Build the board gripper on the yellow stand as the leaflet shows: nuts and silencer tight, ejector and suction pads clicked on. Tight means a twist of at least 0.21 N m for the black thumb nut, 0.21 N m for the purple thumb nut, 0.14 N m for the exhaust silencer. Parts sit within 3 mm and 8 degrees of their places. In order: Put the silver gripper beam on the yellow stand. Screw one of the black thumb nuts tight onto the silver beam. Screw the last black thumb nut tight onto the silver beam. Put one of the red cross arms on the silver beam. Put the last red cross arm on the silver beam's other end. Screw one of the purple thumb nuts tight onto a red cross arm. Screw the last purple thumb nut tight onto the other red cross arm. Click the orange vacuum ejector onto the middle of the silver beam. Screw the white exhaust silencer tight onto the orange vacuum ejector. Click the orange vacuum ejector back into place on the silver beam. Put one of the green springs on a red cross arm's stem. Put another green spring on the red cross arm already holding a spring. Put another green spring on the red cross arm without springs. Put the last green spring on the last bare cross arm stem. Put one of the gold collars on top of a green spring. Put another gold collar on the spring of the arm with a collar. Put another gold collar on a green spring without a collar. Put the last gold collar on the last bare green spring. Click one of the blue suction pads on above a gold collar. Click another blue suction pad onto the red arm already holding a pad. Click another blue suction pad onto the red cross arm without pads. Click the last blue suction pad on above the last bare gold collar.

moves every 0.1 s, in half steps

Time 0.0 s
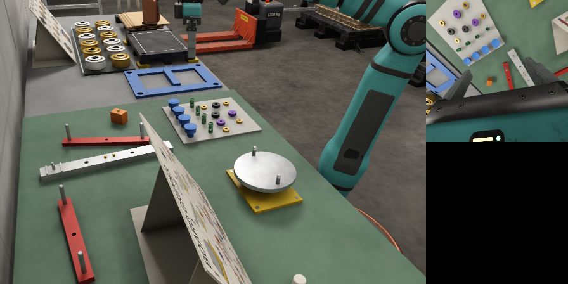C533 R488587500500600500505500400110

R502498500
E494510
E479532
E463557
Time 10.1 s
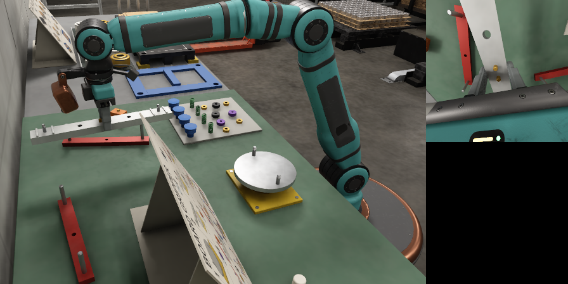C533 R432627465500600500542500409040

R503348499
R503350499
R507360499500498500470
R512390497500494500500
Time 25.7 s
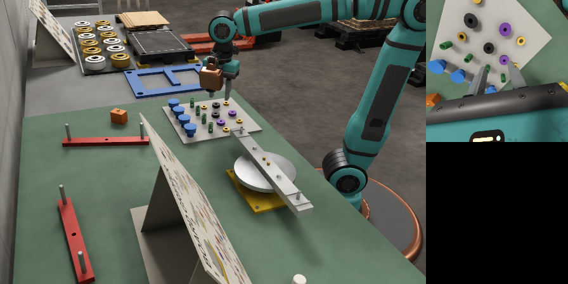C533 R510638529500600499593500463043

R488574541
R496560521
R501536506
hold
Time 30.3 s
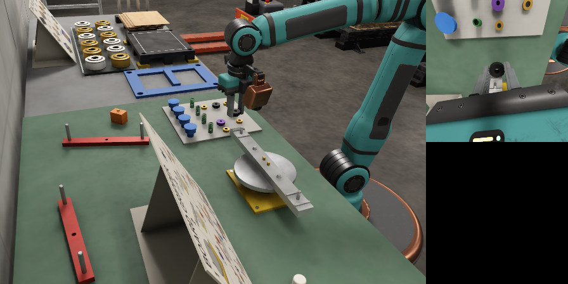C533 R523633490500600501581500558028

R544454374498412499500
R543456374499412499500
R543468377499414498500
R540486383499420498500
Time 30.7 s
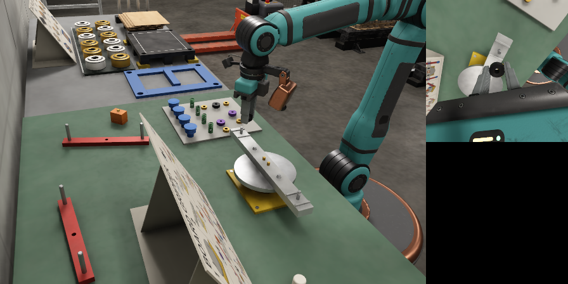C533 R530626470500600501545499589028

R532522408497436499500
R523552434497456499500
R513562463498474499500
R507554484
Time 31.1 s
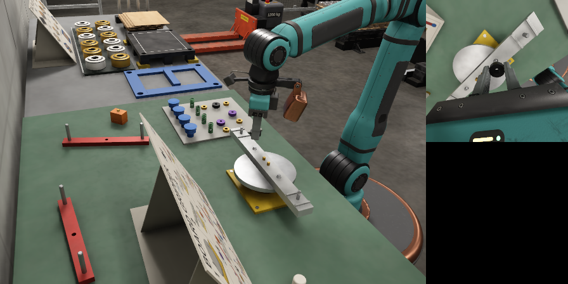C533 R534632458500600500517500599028

R503532495
hold
hold
hold
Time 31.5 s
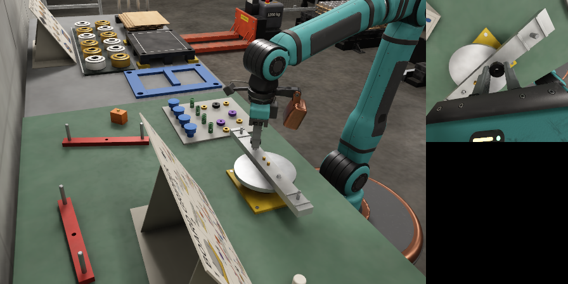C533 R534636457500600500515500599028

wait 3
R502504500
R502510502
R502514502
R502514502
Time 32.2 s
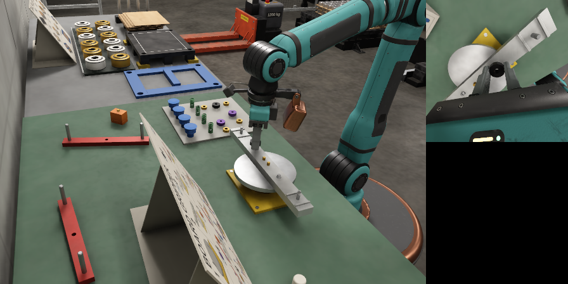C533 R534637457500600500515500599028

R502510502
hold
R502502500
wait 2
R502502500500546500500
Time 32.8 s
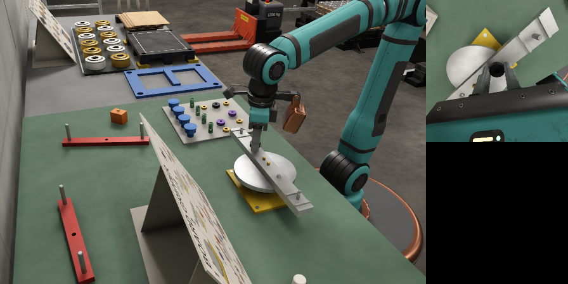C533 R534638457500600500515500599028

R502502500500592500500
R502502500500628500500
R502502499500642500500
R502502499500646500500
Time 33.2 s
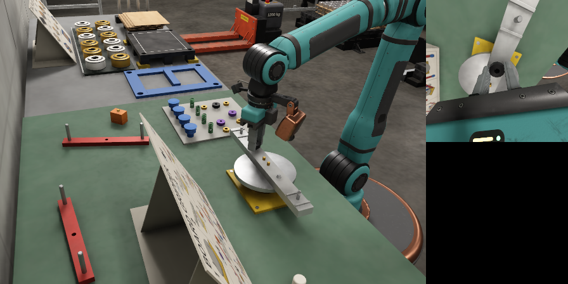C533 R534638457500600500558500581028

R500502500500648500500
R500502500500648500500
R502502501500648500500
R502502500500648500500
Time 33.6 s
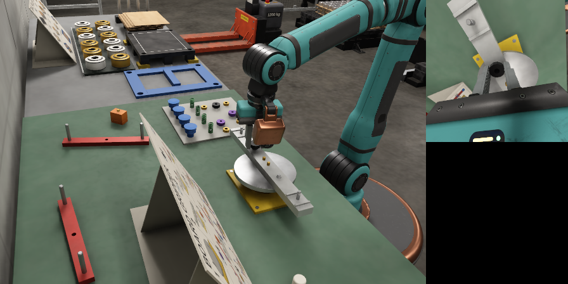C533 R534639457500600500599500513028

R502502500500648500500
R502502500500648500500
R502502499500648500500
R501502502500648500500
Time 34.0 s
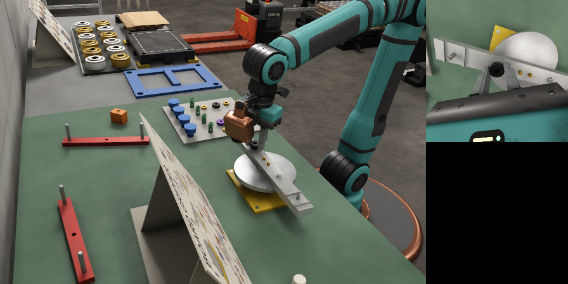C533 R534639457500600500571500429028

R501502501500648500500
R502502501500648500500
R502502501500650500500
R502502500500650500500
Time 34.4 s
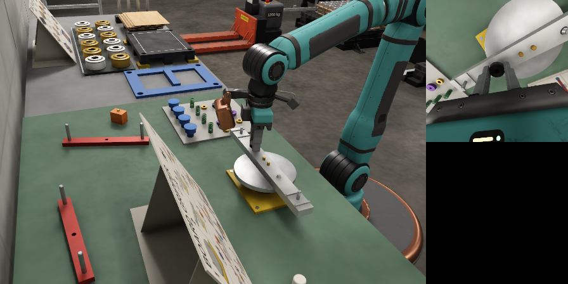C533 R534639457500600500497500400028

R502502500500648500500
R502502500500648500500
R503502501500648500500
R503502500500648500500
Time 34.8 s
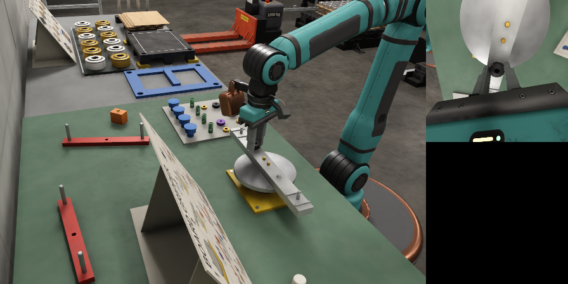C533 R534639457500600500432500427028

R503502500500648500500
R502502501500648500500
R502502501500648500500
R502502500500648500500
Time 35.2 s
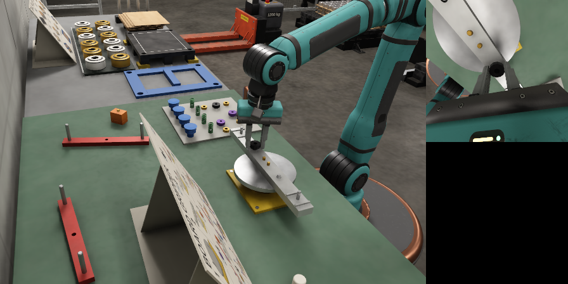C533 R534639457500600500400500510028

R502502500500642500500
R502502499500604500500
R502502499500560500500
hold
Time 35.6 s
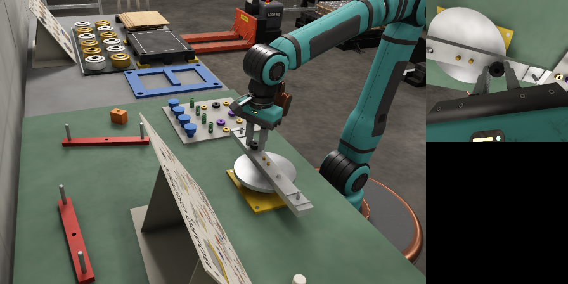C533 R534639457500600500423500564028

hold
hold
hold
R501502501500500500510
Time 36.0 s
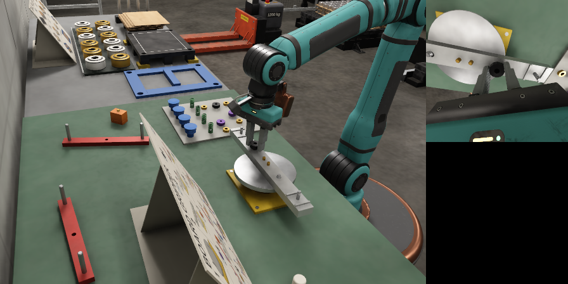C533 R534639457500600500427500569028

hold
hold
hold
R503498500499476501500
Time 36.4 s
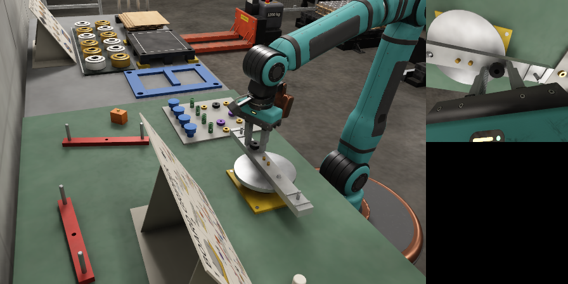C533 R534639457500600500427500568038

R501496499499432501500
R501496499500392500500
R500496500500366500500
R501498502500356500500
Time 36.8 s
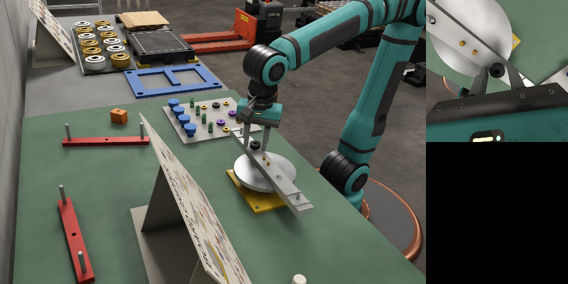C533 R534639457500600500402500518038

R502498501500354500500
R502496502500352500500
R502496500500352502500
R502496501499352502500
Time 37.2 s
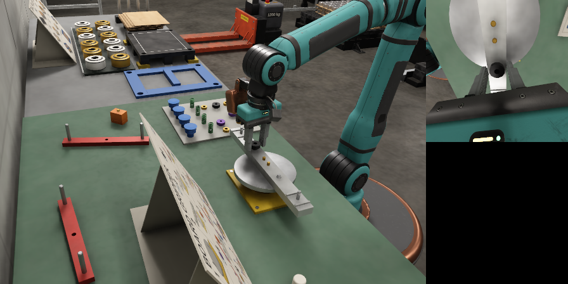C533 R534639457500600500420500440038

R502496501500354500500
R501496501500354500500
R500498500500352500500
R501498502500352500500
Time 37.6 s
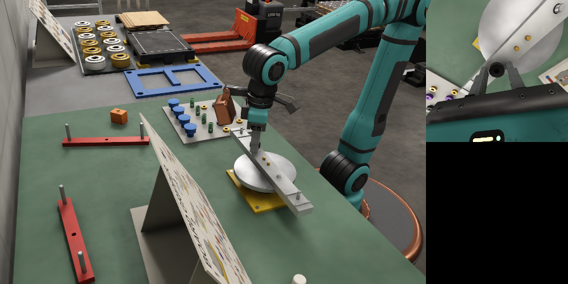C533 R534639457500600500489500401038

R502498502500352500500
R502498500500352500500
R502498500498352500500
R502498501498352499500
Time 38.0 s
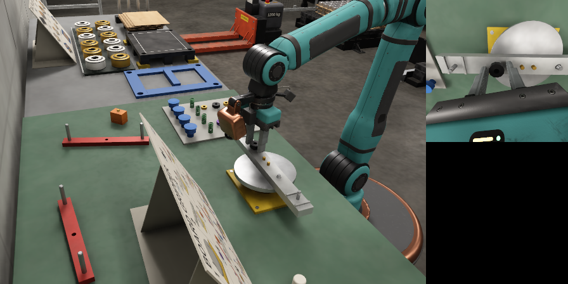C533 R534639457500600500566500425038

R502498501500354500500
R501498501500354500500
R501498502500352500500
R501498502500352500500
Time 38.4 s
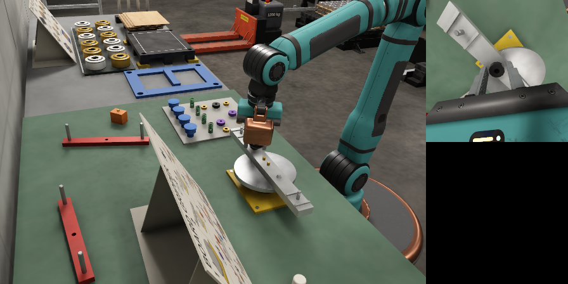C533 R534639457500600500600500497038

R502498500500352500500
R502498500500352500500
R502498501500352500500
R502498501500354500500
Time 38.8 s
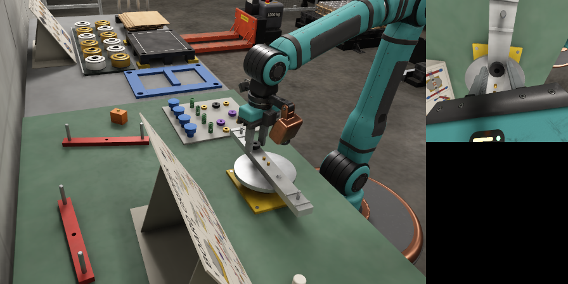C533 R534639457499600500570500571038

R502498501500354500500
R501498502502354499500
R501498502502352499500
R500498500502376499500
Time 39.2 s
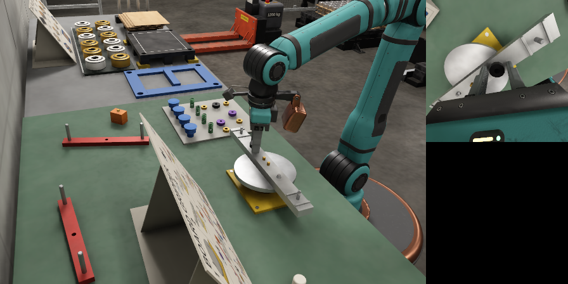C533 R534639457500600500497500600038

R500498500500420500500
hold
hold
R502498501500496500482
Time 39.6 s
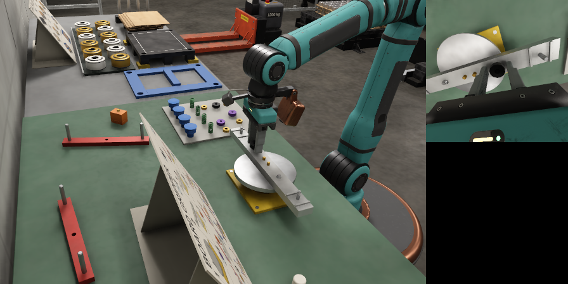C533 R534639457500600500472500596038

hold
hold
hold
R502498501500526500500
R502498501500570500500
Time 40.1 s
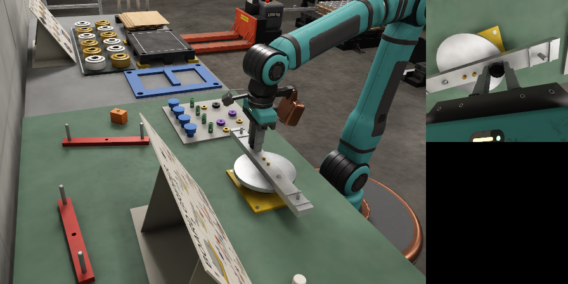C533 R534639457500600500472500596028

R502498501500610500500
R502498500500634500500
R502498500500642500500
R502498500500646500500
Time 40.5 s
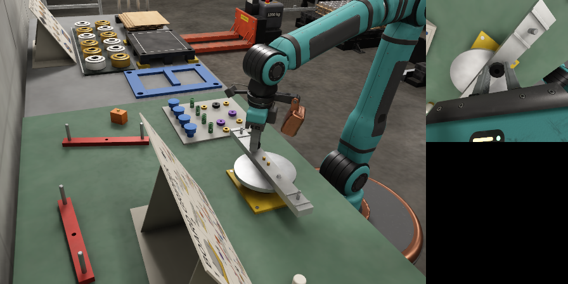C533 R534639457500600500529500596028

R502498499500648500500
R502498499500648500500
R503498500499648501500
R503498499499648502500
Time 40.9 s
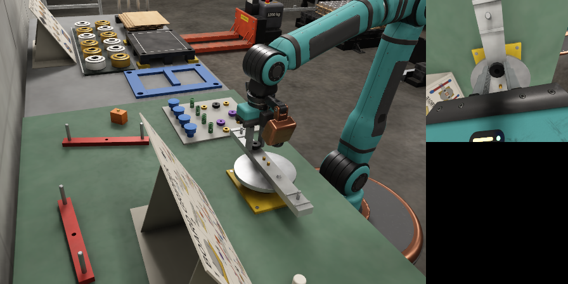C533 R534639457500600500594500535028

R503498499500648500500
R502498498500648500500
R502498500498646500500
R502498499499646502500
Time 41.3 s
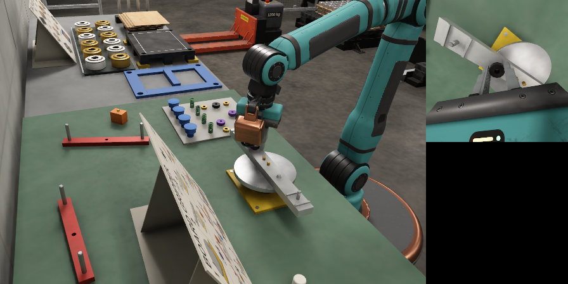C533 R534639457500600500589500455028

R502498499498648501500
R502498499500648500500
R501498498500648500500
R500498500500648500500
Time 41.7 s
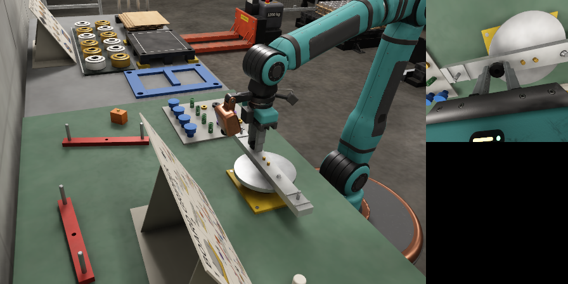C533 R534639457500600500528500404028

R500498500499648502500
R500498500500648502500
R500498500500648500500
R500498500500648500500
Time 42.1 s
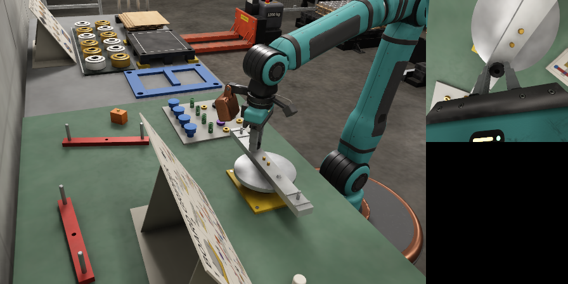C533 R534639457500600500457500410028

R500498500500648500500
R501498501500648500500
R502498501500646500500
R502498501500646500500
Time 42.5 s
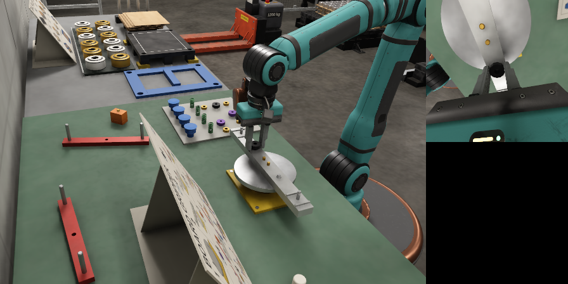C533 R534639457500600500405500470028

R502498500500648500500
R502498500500648500500
R502498502500624500500
R503498501500580500500
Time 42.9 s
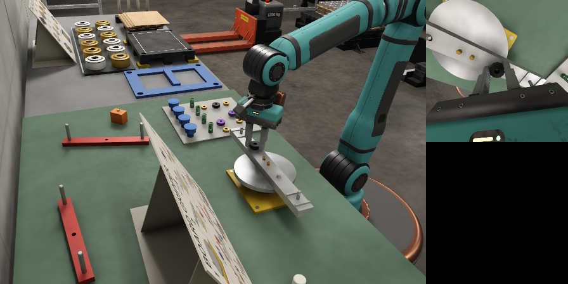C533 R534639457500600500413500549028

hold
hold
hold
hold
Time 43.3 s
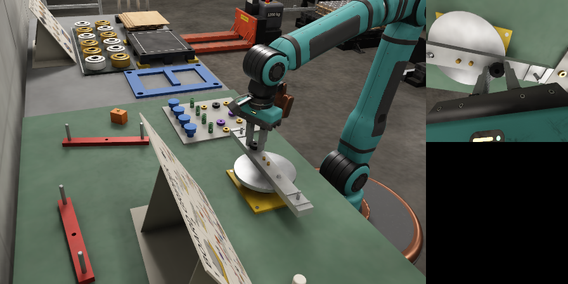C533 R534639457500600500428500569028

R503498500500500500510
hold
hold
hold
R501498501500492500500
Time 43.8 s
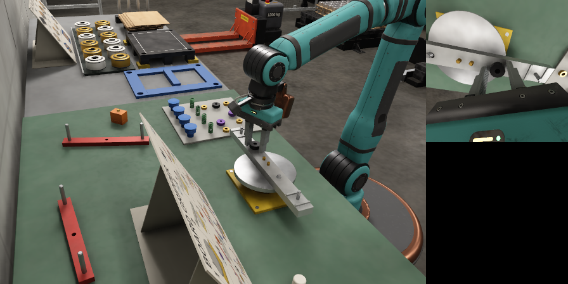C533 R534639457500600500428500569038

R501498501500454500500
R501498501500410500500
R501498502500374500500
R501498502500360500500
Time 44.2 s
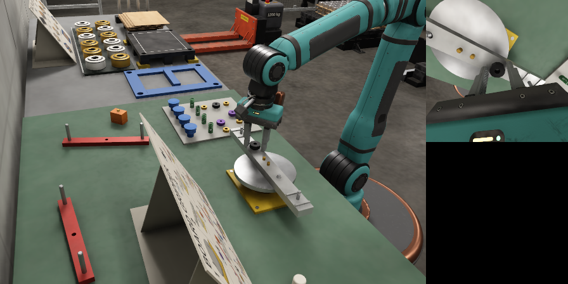C533 R534639457500600500407500537038

R501498502500354500500
R502498500500354500500
R502498500500352502500
R502498500500352502500
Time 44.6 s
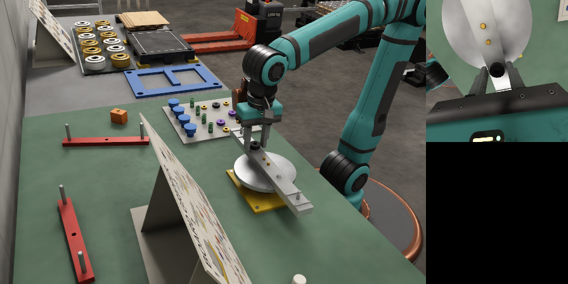C533 R534639457500600500409500458038

R502496501499352502500
R502496501500352500500
R501498501500352500500
R501498502500352500500
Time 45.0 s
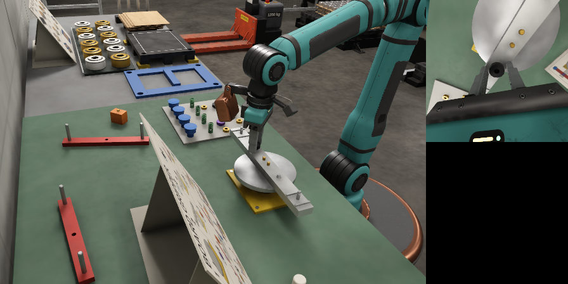C533 R534639457500600500460500409038

R501498502500354500500
R502498502500354500500
R502498500500354500500
R502498501500352500500
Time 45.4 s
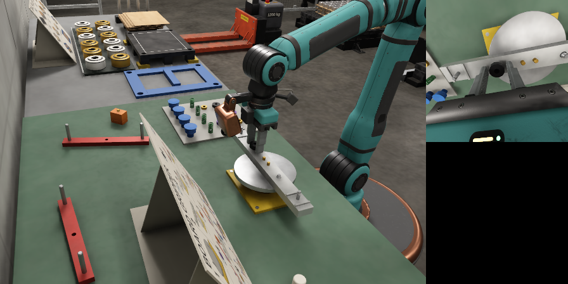C533 R534639457500600501548500412038

R502498501500352500500
R502498501500352500500
R501498502500352500500
R501498502499352498500
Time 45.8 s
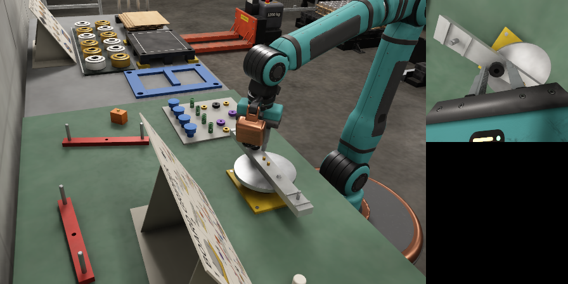C533 R534639457500600501597500476038

R500498500500352498500
R500498500500352500500
R502498500500354500500
R502498501500354500500
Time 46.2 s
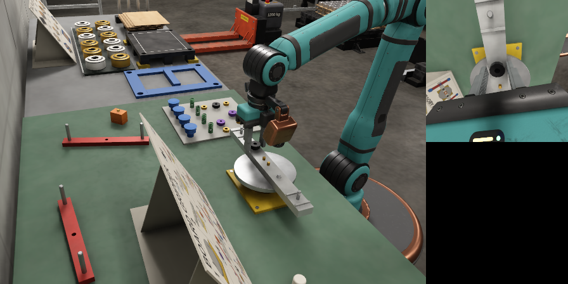C533 R534639457500600500583500555038

R502498501500352500500
R501498501500352500500
R501498502500352500500
R503498501502360499500
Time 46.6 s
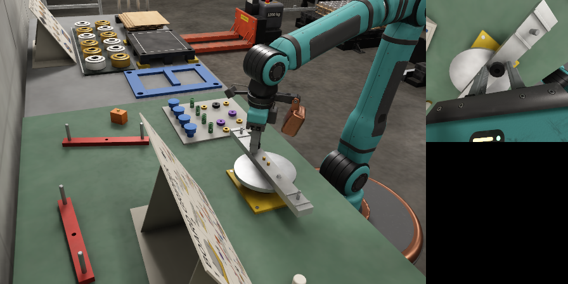C533 R534639457500600500516500599038

R502498500502398500500
R502498500
R502498500500478500500
R502498501500494500482
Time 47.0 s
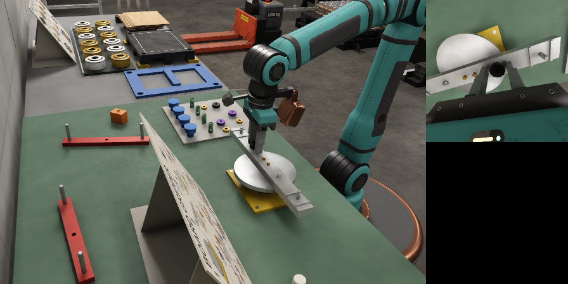C533 R534639457500600500473500596038

hold
hold
hold
R502498501500508500500
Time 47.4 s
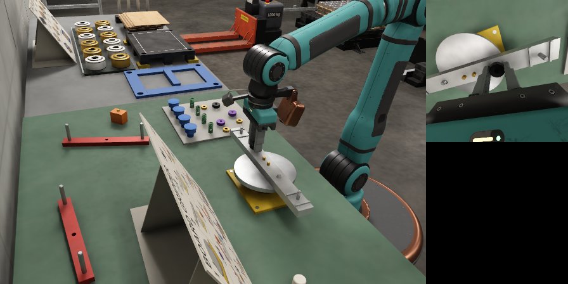C533 R534639457500600500472500596028

R502498501500546500500
R502498501500590500500
R502498500500624500500
R502498500500640500500
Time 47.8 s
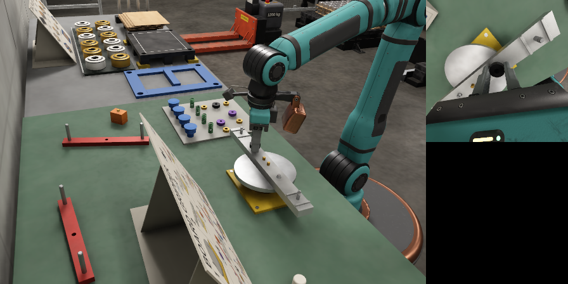C533 R534639457500600500519500598028

R502498500500644500500
R502498499498646501500
R502498499498648501500
R502498499498648501500
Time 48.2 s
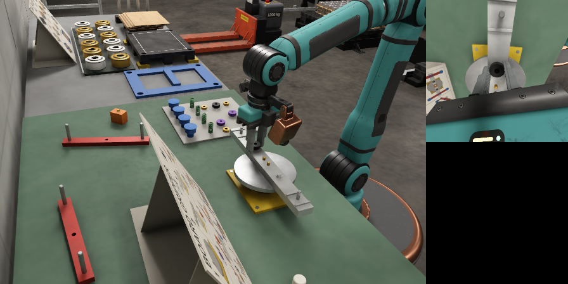C533 R534639457500600500579500562028

R502498501500648500500
R502498501500648500500
R502498501499648502500
R502498500500648502500
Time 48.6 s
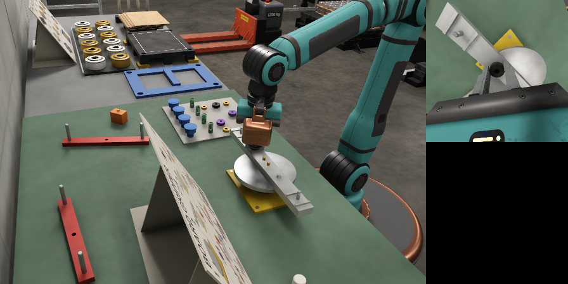C533 R534639457500600500599500484028

R502498500500648500500
R502498499500648500500
R503498501500646500500
R503498500500646500500
